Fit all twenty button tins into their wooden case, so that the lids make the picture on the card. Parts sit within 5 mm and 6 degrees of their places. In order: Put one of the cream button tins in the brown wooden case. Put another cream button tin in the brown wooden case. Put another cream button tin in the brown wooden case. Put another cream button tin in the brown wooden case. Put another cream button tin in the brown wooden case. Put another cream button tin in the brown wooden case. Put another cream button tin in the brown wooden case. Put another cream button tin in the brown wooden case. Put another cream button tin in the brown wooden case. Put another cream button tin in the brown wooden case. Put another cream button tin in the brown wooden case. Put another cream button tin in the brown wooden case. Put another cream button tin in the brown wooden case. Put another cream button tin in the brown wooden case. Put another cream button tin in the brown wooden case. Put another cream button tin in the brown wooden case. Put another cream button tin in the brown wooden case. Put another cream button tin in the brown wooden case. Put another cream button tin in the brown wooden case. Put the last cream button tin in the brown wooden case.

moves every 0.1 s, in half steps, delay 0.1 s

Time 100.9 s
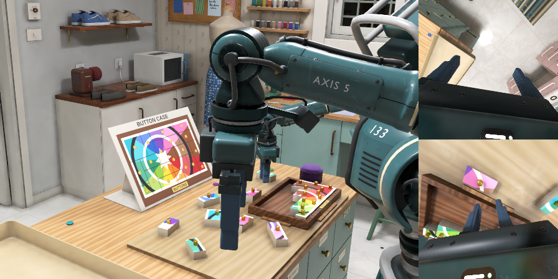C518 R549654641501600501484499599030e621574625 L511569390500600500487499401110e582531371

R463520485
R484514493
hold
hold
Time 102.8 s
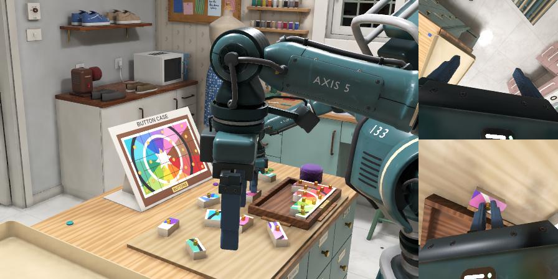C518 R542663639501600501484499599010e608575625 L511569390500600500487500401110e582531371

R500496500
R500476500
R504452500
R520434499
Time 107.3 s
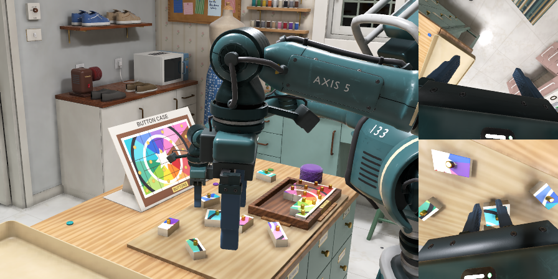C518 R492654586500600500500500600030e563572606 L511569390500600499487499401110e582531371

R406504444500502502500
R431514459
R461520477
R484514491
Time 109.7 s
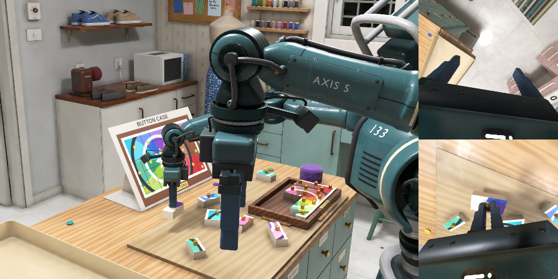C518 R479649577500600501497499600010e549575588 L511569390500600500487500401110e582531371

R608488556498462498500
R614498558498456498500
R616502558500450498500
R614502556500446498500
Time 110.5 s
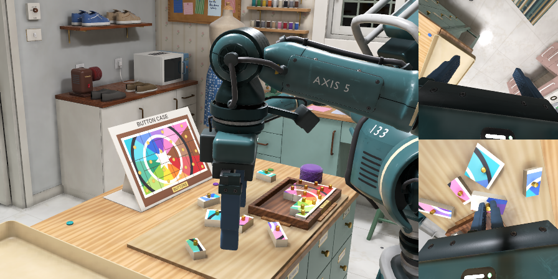C518 R525646602500600501432499573010e591568622 L511569390500600500487500401110e582531371

R612502556500444500500
R610502556500446500500
R610502556500450500500
R610504556500454500500e623538479
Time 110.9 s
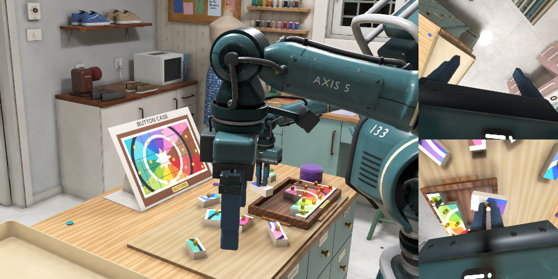C518 R546646613500600501410499544010e618573626 L511569390500600500487500401110e582531371

R604510554500462500500
R590520547500470500500
R565528534500484498500
R535528517500494498500
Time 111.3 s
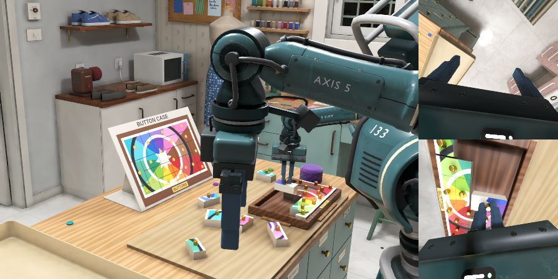C518 R570649626500600501401499515010e643580620 L511569390500600500487500401110e582531371

R514518507
hold
hold
R500500500
R500502500
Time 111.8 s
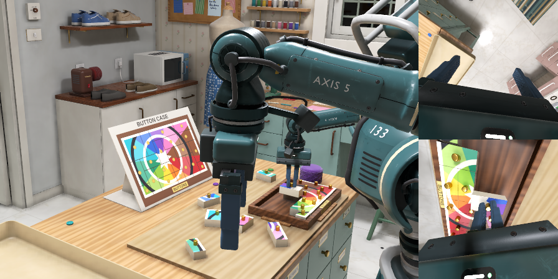C518 R573652628500600502401500514010e646580619 L511569390500600500487500401110e582531371

R500514500500502500500
R500528500500504502500
R500534500
R504532500
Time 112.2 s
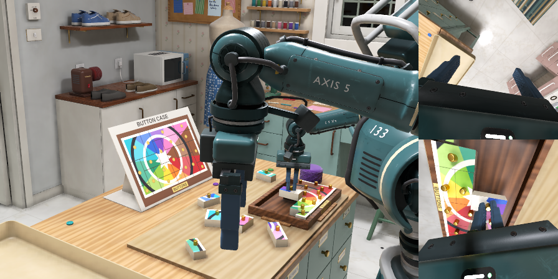C518 R573656628500600501401499516010e645580619 L511569390500600500487500401110e582531371

R504524500
R502514500500500500511
Re498506500
hold
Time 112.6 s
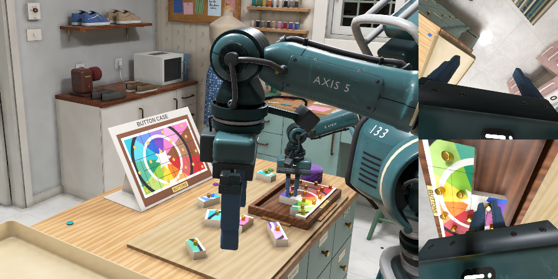C518 R574661627500600501401499516019e644579620 L511569390500600500487500401110e582531371

R500500500
R500498500500500500509
R500482502
R498464510
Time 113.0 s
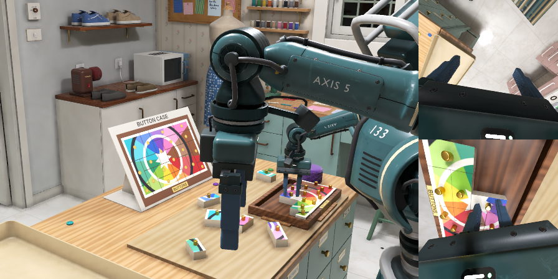C518 R574660628500600501401499516030e644580619 L511569390500600500487500401110e582531371

R488464544502500500500
R479474583506500498500
R470488613510502496500e451492518
R467496629512502496500e433490521
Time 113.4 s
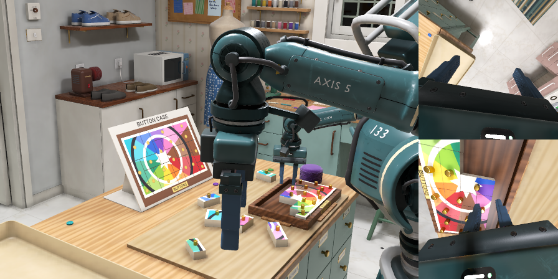C518 R571654640501600504401500516030e642579620 L511569390500600500487500401110e582531371

R467498639514502497500e423480521
R467498641516502497500
R467500635516502497500
R469504621514502499500
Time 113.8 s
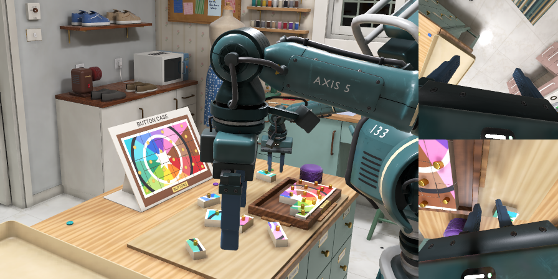C518 R564653665503599512402501518030e626575625 L511569390500600500487500401110e582531371

R477512589
R486518556506500500500
R493514528
hold
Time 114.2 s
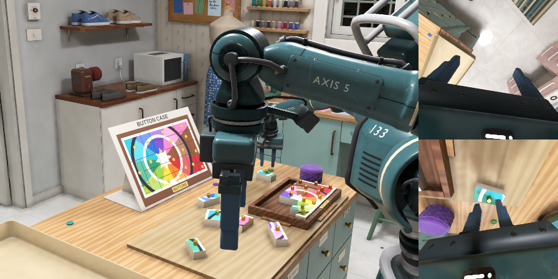C518 R559657685505598517402501518030e606574625 L511569390500600500487500401110e582531371

R500502502
hold
R500504500
R498514500
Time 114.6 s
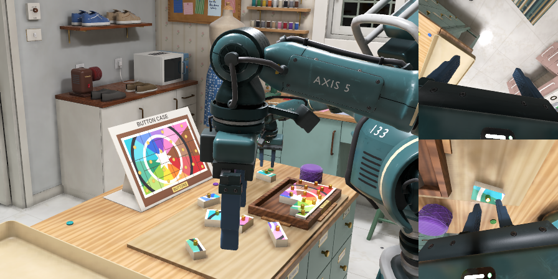C518 R559657685504598518402501518030e605574625 L511569390500600500487500401110e582531371

R496524500
R498528500
R500526500500500500470
R500516500
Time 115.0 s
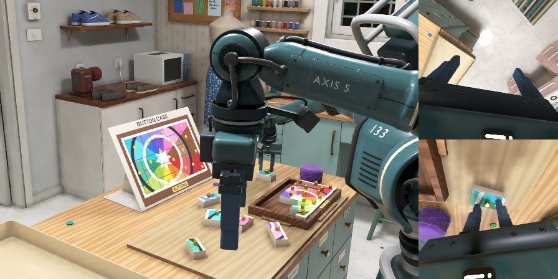C518 R559662685505598518402501518030e602576624 L511569390500600500487500401110e582531371

hold
R500500500
hold
hold
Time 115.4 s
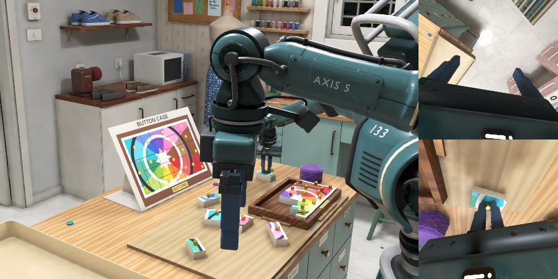C518 R559663685504598518402501518011e601577624 L511569390500600500487500401110e582531371

R500496500
R500478498
R502454496
R505434480498506500500
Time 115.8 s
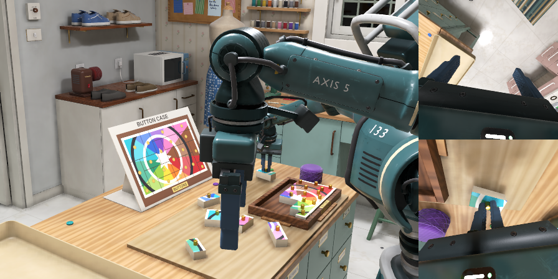C518 R558662685505598518402501518010e602576624 L511569390500600500487500401110e582531371

R508428456498514500500
R511446420498534500500
R516472393498554500500
R519490381498570500500
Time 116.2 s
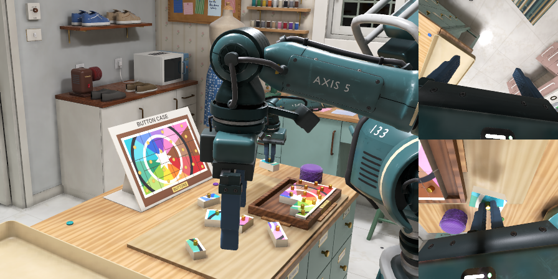C518 R560647673507598517407500536010e616573626 L511569390500600500487500401110e582531371

R521498379498580500500
R521500379498586500500
R519502379498586498500
R519502379498584498500
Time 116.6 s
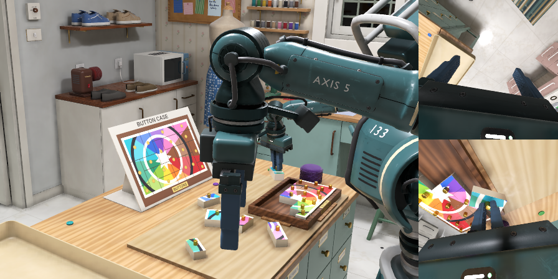C518 R565646648513598512442498582010e628576624 L511569390500600500487500401110e582531371

R519504377498580498500
R519508379498570498500
R518516389500556498500
R513528420498532498500
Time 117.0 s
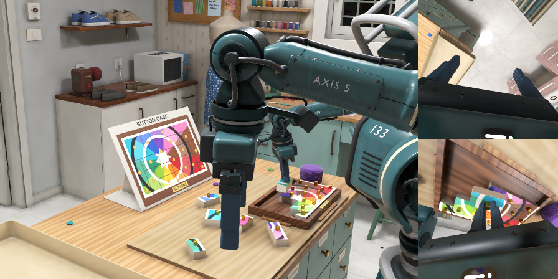C518 R568647626517599505488498599010e632576624 L511569390500600500487499401110e582531371

R508532454498512500500e496504500
R503522480498504500500e496506500
hold
hold
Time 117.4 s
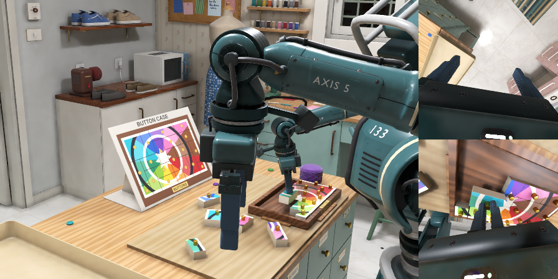C518 R570652614517599502502498600010e632577624 L511569390500600500487500401110e582531371

hold
hold
R504516498
R506532498
R506536500
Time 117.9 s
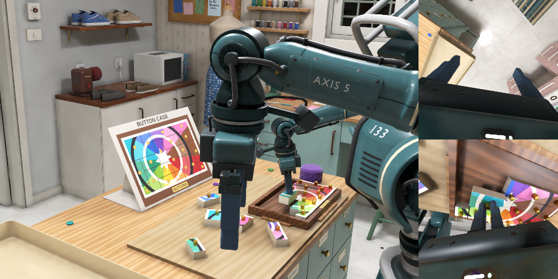C518 R570653614517599501502498600010e632577624 L511569390500600500487500401110e582531371

R504532500
R502524500
R500514500500500500511
hold
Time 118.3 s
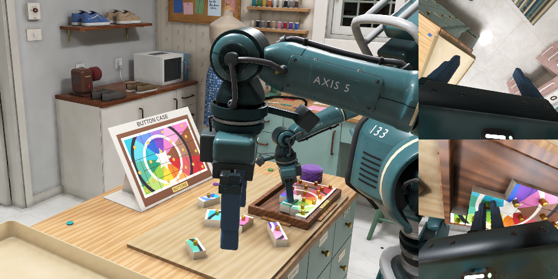C518 R571660614517599501502498600010e630576624 L511569390500600500487500401110e582531371

hold
hold
R500498500500500502509
R500482498
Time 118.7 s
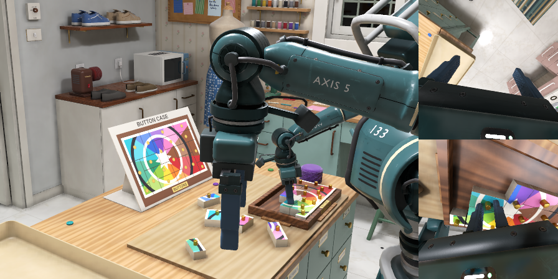C518 R571661614517598501502498600021e629576624 L511569390500600500487500401110e582531371

R494468494500498500500
R475468477500494500500
R452476456500488500500
R430486437500478502500
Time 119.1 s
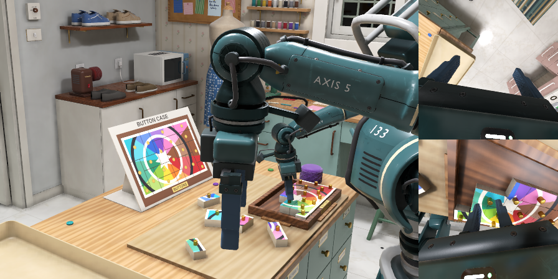C518 R569656612516599502500498600030e629576624 L511569390500600500487500401110e582531371

R417494427500470504500
R409498420500464506500
R409500419498460506500
R409500419498458508500
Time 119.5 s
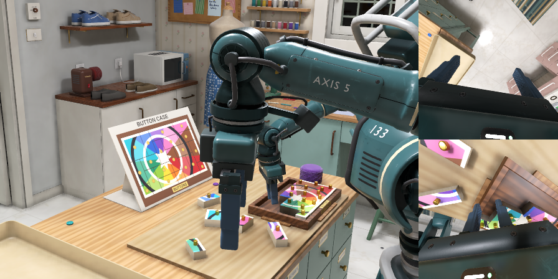C518 R552654596513599505480498598030e608573625 L511569390500600499487499401110e582531371

R409500420498456508500
R407498420496454508500
R409500419494454508500e398494452
R409498419494456508500
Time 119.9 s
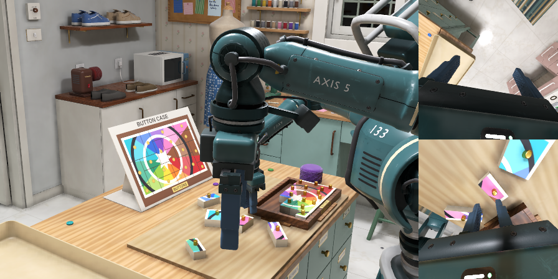C518 R532654578507600506449499586030e583572619 L511569390500600499487499401110e582531371

R407498418496458506500
R407498416496460506500
R409500417496464506500
R415502423496470504500
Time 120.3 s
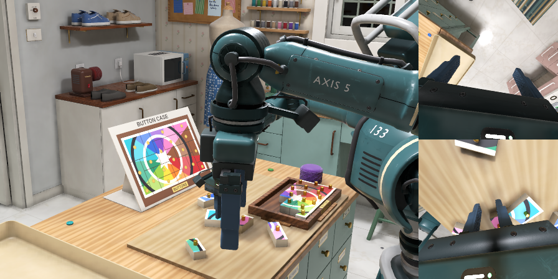C518 R512654560502600503424499566030e563572606 L511569390500600499487499401110e582531371

R425508431496478502500
R446514452498488502500
R469520473498494502500
R486514491
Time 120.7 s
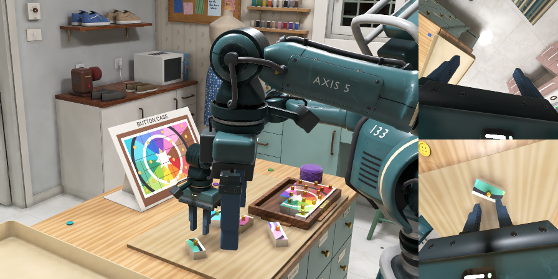C518 R497656545501600501414500552030e551575591 L511569390500600500487499401110e582531371

hold
hold
R500500500
R500502500
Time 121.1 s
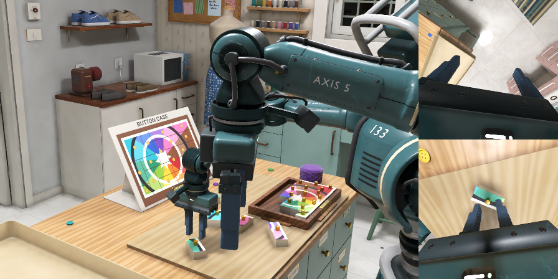C518 R495658544500600500414500551030e550577590 L511569390500600500487500401110e582531371

R500514500
R500524502
R500528500
R500526500502500502470
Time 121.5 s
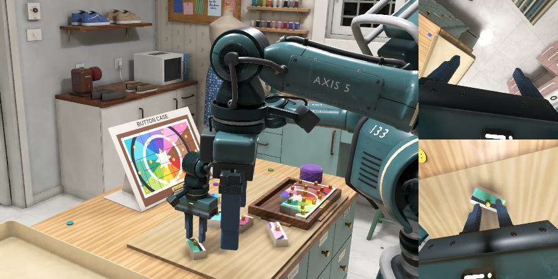C518 R495661544500600500414500551030e549578589 L511569390500600500487500401110e582531371

R500516500
R500504500500500500500
R500500500
hold
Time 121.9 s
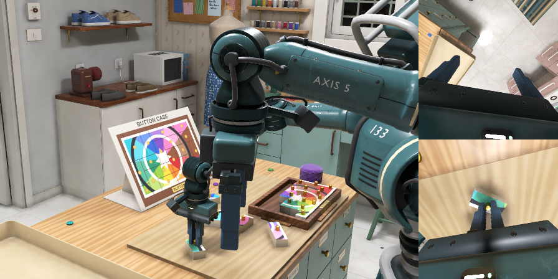C518 R495664544499600500414499551011e549580588 L511569390500600500487500401110e582531371

hold
R500496500
R500480500e502482504
R502456502500502500500
R512436508500506500500
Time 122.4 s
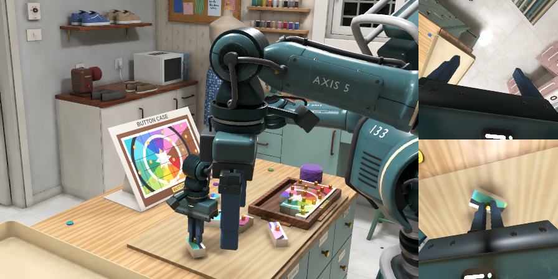C518 R495661544499600500414499551010e549579589 L511569390500600500486500401110e582531371

R527426519500514500500
R551442538500534500500
R572464555498556498500
R582486565498574498500
